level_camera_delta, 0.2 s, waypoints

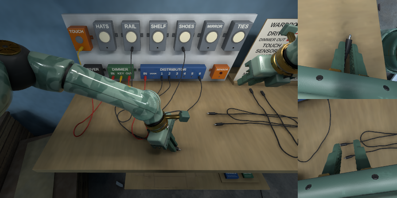R 314 266 344, -1 85 52, 100 1 -1, 24. L 85 453 216, 46 87 -16, -35 1 -94, 11. Base. Head 0 45. Camera 469, 0 71 71, 100 0 0

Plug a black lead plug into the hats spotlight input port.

R499499499 L500499500500500500490 B500500500
